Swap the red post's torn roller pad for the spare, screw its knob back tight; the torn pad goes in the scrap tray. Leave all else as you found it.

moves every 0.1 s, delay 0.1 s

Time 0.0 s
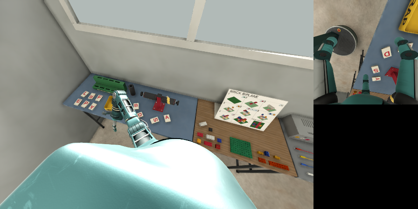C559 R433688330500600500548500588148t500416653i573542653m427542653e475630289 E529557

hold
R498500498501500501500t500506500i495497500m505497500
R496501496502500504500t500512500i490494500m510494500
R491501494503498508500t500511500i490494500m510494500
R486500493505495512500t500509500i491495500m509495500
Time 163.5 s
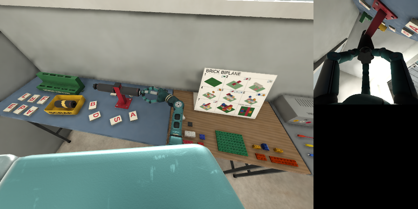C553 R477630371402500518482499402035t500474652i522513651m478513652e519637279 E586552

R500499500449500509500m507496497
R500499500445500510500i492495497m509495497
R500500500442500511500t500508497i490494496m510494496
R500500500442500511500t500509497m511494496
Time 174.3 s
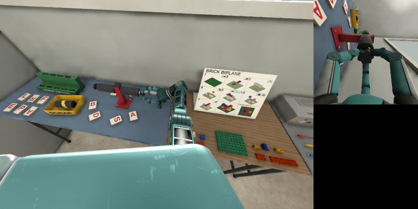C553 R477630371402500519509413548037t500473652i523513652m477513652e523608305 E586552

R500500500499499500500t500498500i502501500m498501500
Rt500497500i502501500m498501500
R500499500500500500500t500496500i505503500m495503500
Rt500496500
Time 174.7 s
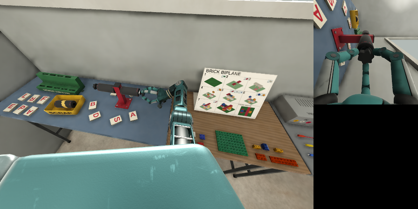C553 R477630371402500518509413549043t500470652i525515652m475515652e524606305 E586552

Rt500497500
Rt500498500i502501500m498501500
R500500500506500499500
R500500500522500496500
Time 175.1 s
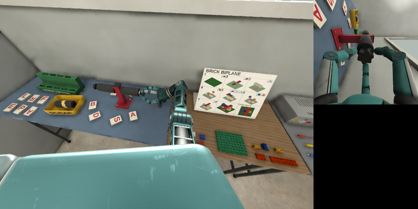C553 R477630371402500518509413549050t500467652i529517652m471517652e523607305 E586552

R500501500536500494500
R500500499546500492500
R500500499553500490500
R500500500556500489500
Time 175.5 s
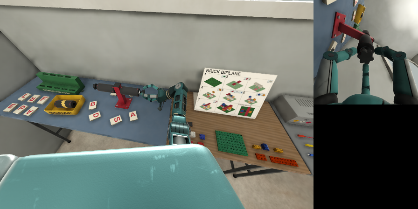C553 R477630371402500518499400497051t500466652i529517652m471517652e522618298 E586552

R500499500555500490500
R500500500542501493500t500506500i495497500m505497500
R500500499524501496500t500511500i490494500m510494500
R500500500510500499500t500503499i496498499m504498499
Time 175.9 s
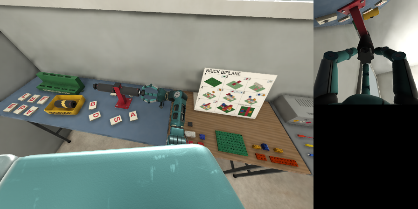C553 R477630371402501518487426433042t500471652i525515652m474515652e520631286 E586552

R500500500502500500500t500500501i499500500m501500500
R500500500485500503500t500501500i499499500m501499500
R500500500465500507500t500509498i489494497m511494497
R500500501450500510500t500516494i481489492m519489492
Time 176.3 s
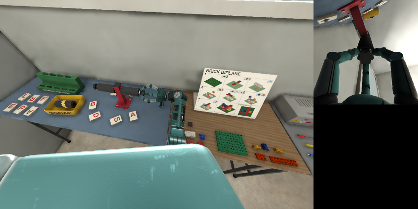C553 R477630371402500518489419442038t500473652i523513652m477514652e520631286 E586552

R500500501442500510500t500518493i478488489m522487489
R500500500443500510500m521488489
R500500500447500509500t500516493
R501500500457499507500t500509497i488493495m512493495
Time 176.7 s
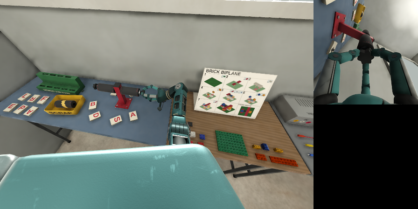C553 R477630371402499519504401517033t500475652i521512652m479512652e522619297 E586552

R500500500473499505500t500501500i499499500m501499500
R500500499487500502500t500499500i501500500m499500500
Rt500498500i501501500m499501500
R500500500500500500500t500498499i501501499m499501499
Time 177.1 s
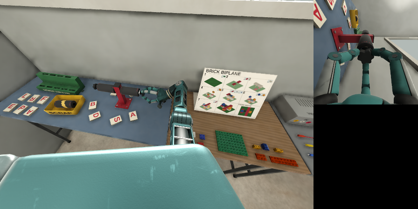C553 R477630371402500519509414549036t500473653i523513653m477513653e523607305 E586552

R500500500503499500500t500498500i502501500m498501500
R500500500511500498500t500494500i507504500m494504500
R500500500526500495500i506503500
R500500500541500492500
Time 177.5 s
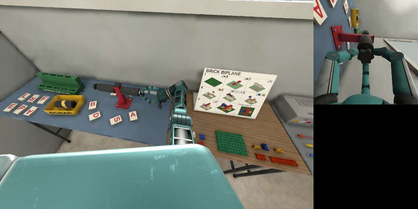C553 R477630371402500518506406534048t500468652i528516652m472516652e523612302 E586552

R500499500552500490500t500498500
R500499499557500490500
R500500499559500490500
R500500500560500490500
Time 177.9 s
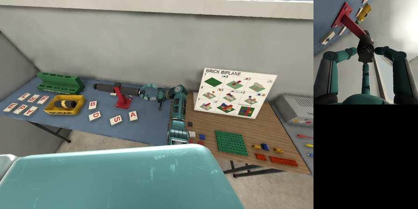C553 R477630371402500517492410457051t500466652i529517652m470517652e521627290 E586552

R500500499560500489500
R500500499558501489500
R500500500553501491500
R500501501546501492500t500502500i498499500m502499500
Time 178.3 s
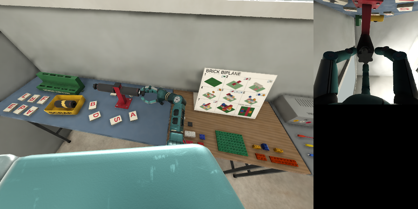C553 R477630371402501518483464408052t500466652i529517652m470517652e519634282 E586552

R501501501531501495500t500508500i493496500m507496500
R501501501516501497500t500512500i490494500m510494500
R500500500507500499500t500511500i490494500m510494500
R500500499500500500500t500502499i497498499m504498499
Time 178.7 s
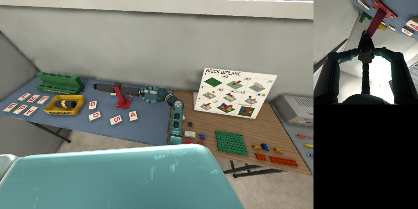C553 R477630372402501519481502402036t500475653i523514652m477513653e519637279 E586552

R499500499485499503500t500505497i492495496m508495496
R499500499470499506500t500511494i486492492m514492492
R499500499458500508500t500513494i485491492m515491492
R500500500451500508500t500513494i484491492m516491492
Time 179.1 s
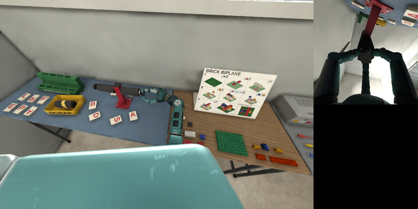C553 R477630371402500518483475405033t500475652i522513652m479512652e519636280 E586552

R500500500449500509500t500515494i483490491m518490491
R501500500448500509500t500516493i481489490m519489489
R501500500448500509500
R501500500449500509500m519489490
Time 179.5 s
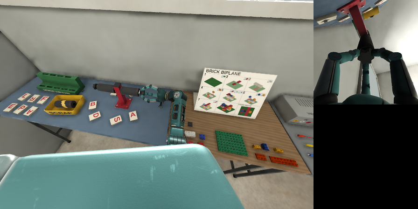C553 R476630371402500518490416446033t500476651i522512651m479512652e520630287 E586552

R501500500451500509500
R501499500456500508500
R501499499472499505500
hold
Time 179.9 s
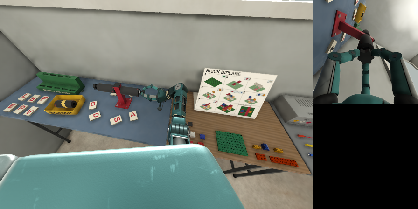C553 R476630371402500519502400509033t500476651i522512651m479512652e522620297 E586552

hold
hold
R501500499482500503500
R501500499466500506500
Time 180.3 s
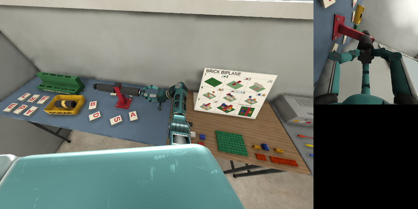C553 R477630371402500518504402521033t500476651i522512651m479512652e523615300 E586552

R501499499472500505500
R501499499489500502500
R501499499498500501500
hold
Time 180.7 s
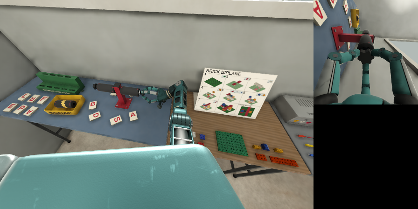C553 R476630371402500518508411545033t500476651i522512651m479512652e523609304 E586552

Ri482488491m519488490
Rt500512495i486491493m514491493
R501499499500500500500t500504499i495497498m505497498
R501499499499500500500t500499500i501500500m499500500
Rt500499500
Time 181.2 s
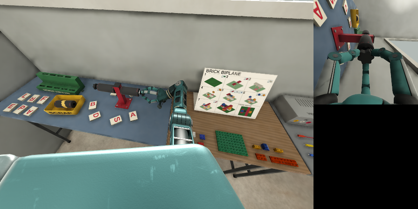C553 R477630371402500518508412547035t500475652i522513652m478513652e523608304 E586552

Rt500498500i501501500m499501500
R501500500502500500500t500498500i502501500m499501500
R501500500506500499500t500494500i505503500m495503500
R500500500521500497500t500494500i505503500m494503500
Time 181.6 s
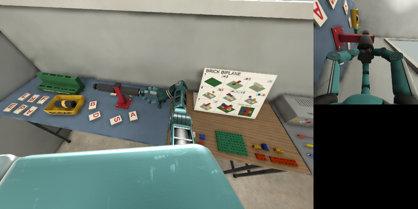C553 R477630371402500518508411545039t500472652i524514652m476514652e523608304 E586552

R499500500537500494500
R499500499549500491500i503502500
R500499500556500489500t500499500
R500500499560500489500
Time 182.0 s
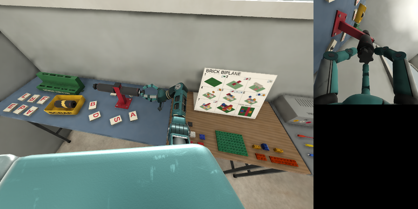C553 R477630371402500518498400492051t500467652i529517652m471517652e522619297 E586552

R500500499560500489500
R500500499560500490500
R500499500560500490500
R500500500555501490500i500500501
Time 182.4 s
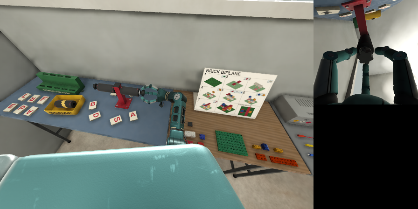C553 R476630371401500517486443419052t500466652i530517652m470517652e520632285 E586552

R501501500549501491500
R501501501536501494500t500506500i495497500m505497500
R501501502521501497500t500511500i490494500m510494500
R500501500509501499500t500511500i489494500m510494500
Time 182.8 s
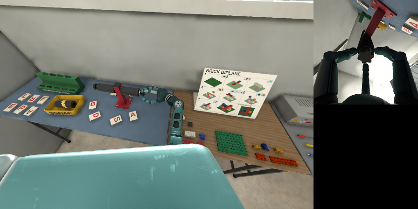C553 R477630371402500518482502402047t500469652i528516652m472516652e519637279 E586552

Rt500502500i498499500m501499500
R499500499487499502500t500504498i493496497m506497497
R499500499469499505500t500509496i488493494m512493494
R500500500463500507500t500512495i486492493m515491493
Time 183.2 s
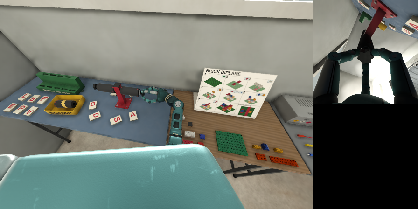C553 R477630371402500518482494402035t500474652i522513652m478513652e519637279 E586552

R500500500476501504500t500512495m513492494
Rt500513495i485491493m515491493
Rt500515494i483490492m517490492
Rt500516493i481489490m519489490
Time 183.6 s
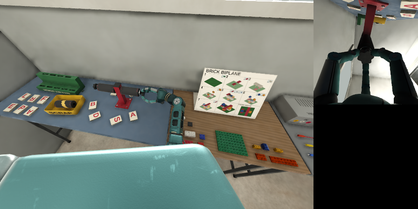C553 R477630371402501519482466408033t500475652i522512652m479512652e519636280 E586552

R501500500494500502500
R500500500477500505500m518489490
R500500501466500506500m518489490
R500500501475500504500
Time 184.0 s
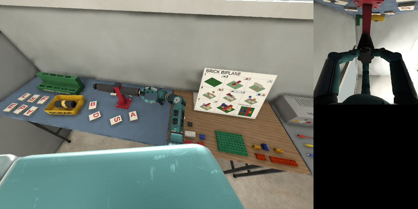C553 R477630371402500519485443420033t500475652i522512652m479512651e519634283 E586552

hold
hold
R500500500488500502500i481488490m518488490
R500500500480500504500i481488490m518488490
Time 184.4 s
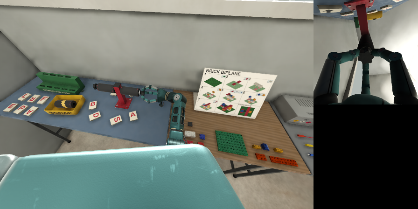C553 R477630372402501519486434426034t500475652i522513652m478513651e520632285 E586552

R500500501483500503500i481488490m518488490
Ri480487490m519487490
Ri480487490m520487490
Ri480487489m520487490
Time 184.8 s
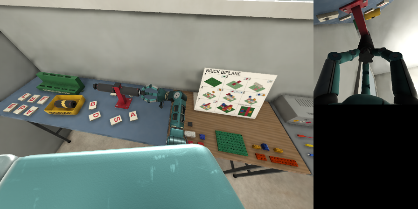C553 R477630372402501519487426434036t500475652i523513652m477513652e520631286 E586552

Rt500512495i484490493m515490493
R500499500497500501500t500504498i494496498m505496498
R500499500498500501500t500499500i501500500m499500500
Rt500499500
Rt500498500i501501500m499501500
Rt500498500i501501500m498501500
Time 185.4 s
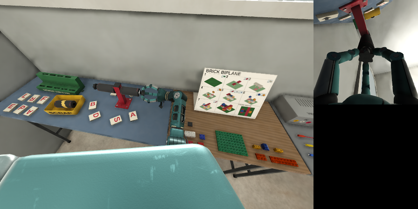C553 R477630372402500519488425435040t500473652i526515653m475514652e520631286 E586552

Rt500494500i504502500m495503500
Rt500489500i508505499m492505500
R500501499t500492500
R504501499i504502500
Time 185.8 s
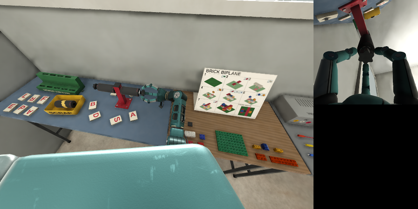C553 R477630372402500519488424436054t500464652i531518652m470517652e520631286 E586552

R510500498
R517499496
R522498493
R525494487
